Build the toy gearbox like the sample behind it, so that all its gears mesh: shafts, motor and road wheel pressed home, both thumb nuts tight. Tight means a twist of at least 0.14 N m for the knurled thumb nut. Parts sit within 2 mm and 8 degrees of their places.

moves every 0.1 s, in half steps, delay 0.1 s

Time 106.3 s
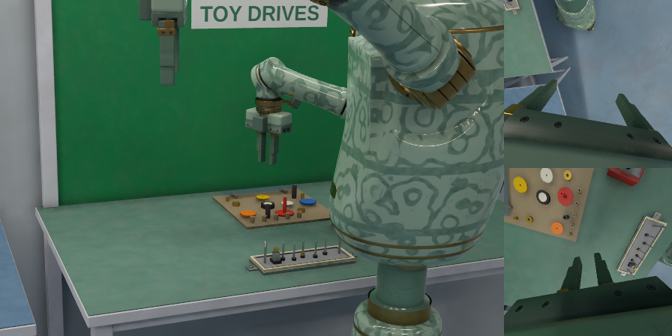C516 R509642760500600499581500442025e577604751 L468559568500600501504501400110e523514522

R457476601503476500500
R457476601503478500500
R456478600503478500500e426478517
R456480603503478500500e416476512
R456482603503478500500e410468509
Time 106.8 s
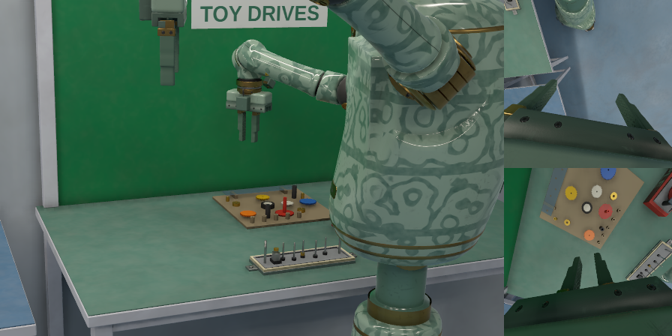C516 R496636787500600499592499460025e557596757 L468559568500600501504501400110e524514522

R456484600503476500500
R459490592503478500500
R470500571503486500500
R482508549
R492510527
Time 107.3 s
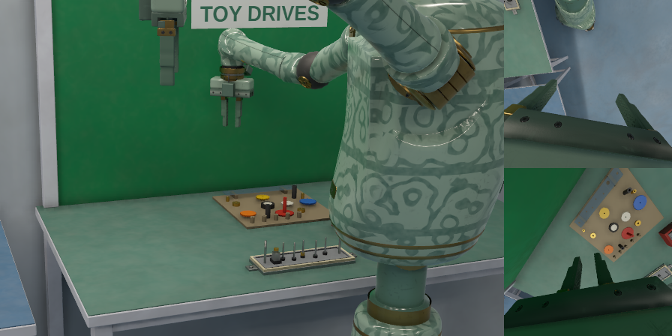C516 R486634810500600498597500476025e535581758 L468559568500600501504501400110e524514522

R495510510
hold
R500502500503500500500
hold
hold
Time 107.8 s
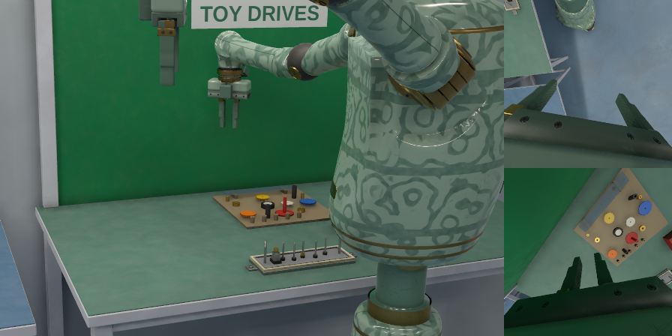C516 R485635812500600500597500477025e534580758 L468559568500600501504501400110e524514522

R500500500
R500506500 L500506500
R500518500e499520499 L500518500e499516499
R500528500e500538500 L500530500e499530499
R500540500e501548501 L500540500e497540497
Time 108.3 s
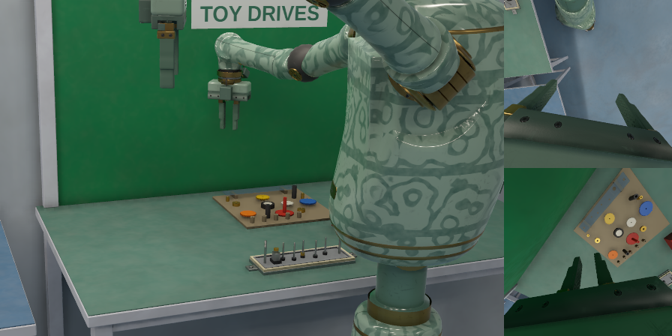C516 R485638812500600500597500476025e533585758 L468562568500600501504501400110e523518522

R500548500e501548501 L499546499e496544496
R501552499e500548500 L500552497e495548494
R501544499e500544500 L501544499e496542496
R500534500e500540503 L501536501e496536498
R500536500e500542503 L501536501e496536498
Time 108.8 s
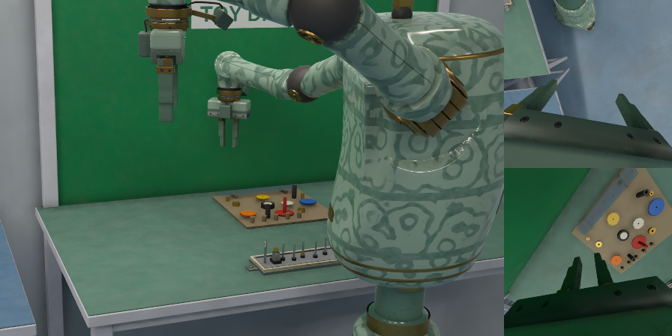C516 R485651812500600500597500477025e534597758 L468574568500600501504501400110e522529521

R500538500e501542501 L500538500e496538498
R500536500e503542503 L499536499e496536498
R501536499e503542503 L501538499e494538497
R501534499e501540501 L501534499e494536497
R500532500e500538503 L500532500e496534498
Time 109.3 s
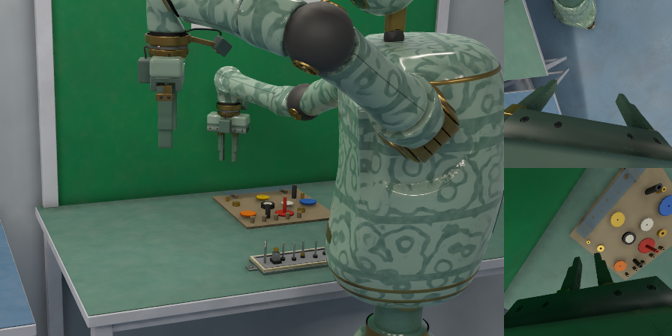C516 R485661812500600500597500476025e534608759 L468585568500600501504501400110e521539520

R500536500e501540504 L500536500e494536497
R500536500e501540504 L501536499e494538497
R501534499e503540503 L501534499e494536497
R501534499e503538503 L503534500e494534497
R500534500e503536506 L503534500e494534497
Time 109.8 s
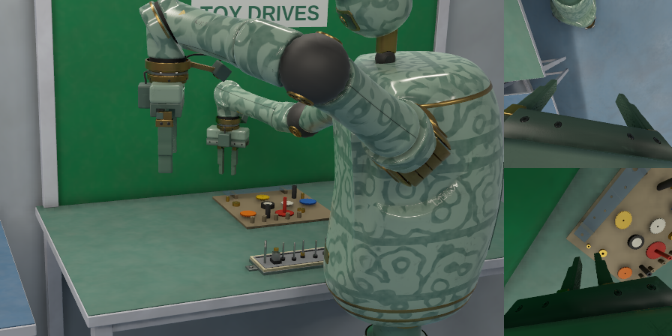C516 R485670812500600500597500476025e535619759 L467594568500600501504501400110e520549518

R501534501e503538506 L500534500e494536497
R500534500e505540506 L500534500e494536497
R501530499e507538507 L503530500e497536497
R503522500e508532509 L504522499e497530497
R503510500e507516507 L504510499
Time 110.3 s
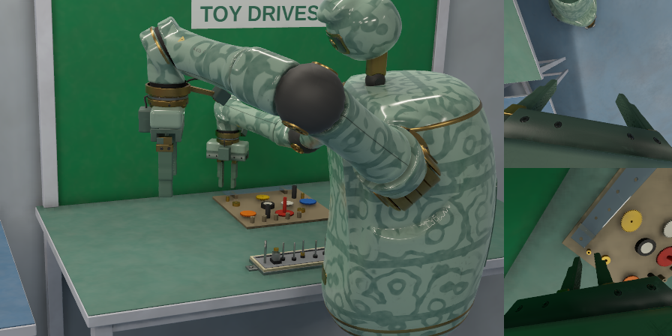C516 R485680812500600500597500476025e537629761 L468603568500600501504501400110e519558517

Re503502503 L503502500
L503498500
hold
hold
R499504499
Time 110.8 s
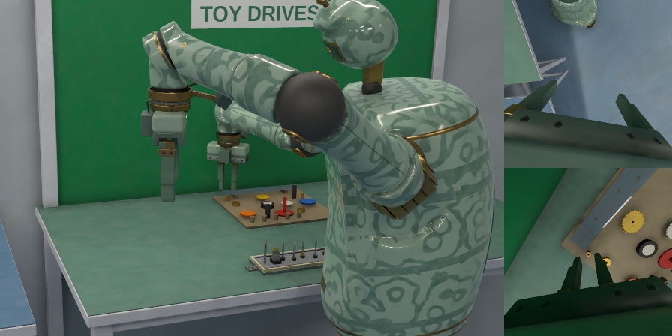C516 R485680812500600500597500476025e537629762 L468604568500600501504501400110e519559517

R500512497
R503522497
R503530497
R501534499
R500526500
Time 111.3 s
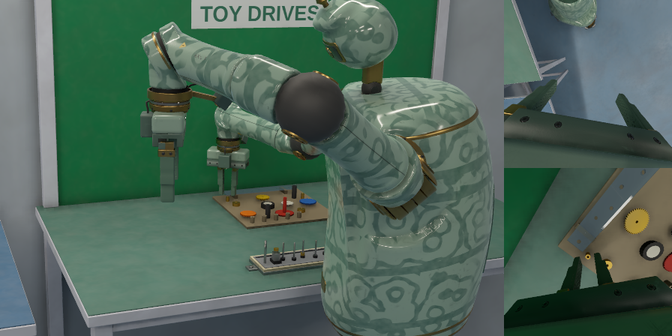C516 R485685812500600500597500476025e537632760 L468604568500600501504501400110e519559517

R501514501
R500506500
hold
hold
R500498500500500500476
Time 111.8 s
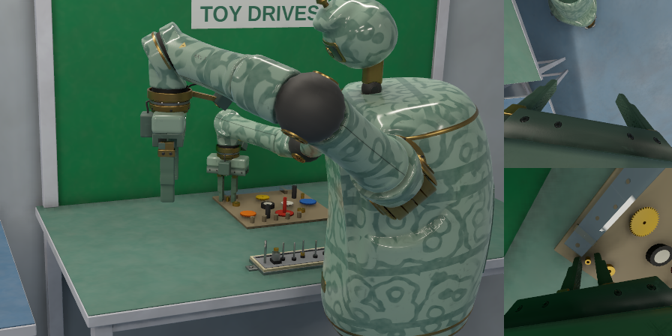C516 R485689812500600500597500476025e536632760 L468604568500600501504501400110e519559517

hold
hold
R503500500
hold
hold
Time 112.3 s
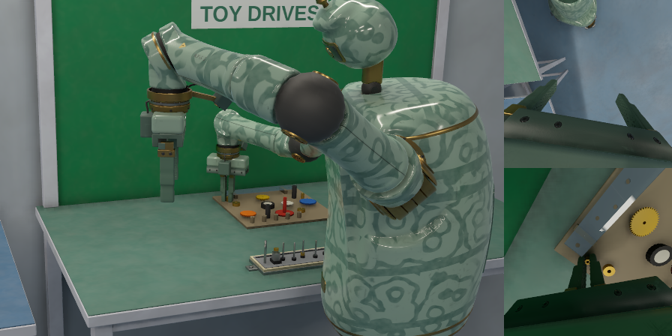C516 R485689812500600500597500476009e536632760 L468604568500600501504501400110e519559517

hold
R500492500
R500484500
R500478500
R501472499
R501462499
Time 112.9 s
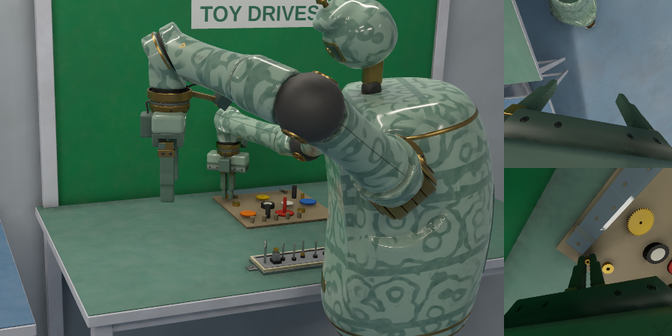C516 R485685812500600500597500476009e537631761 L468604568500600501504501400110e519559517

R500460500
R500474500
R500490500
hold
hold
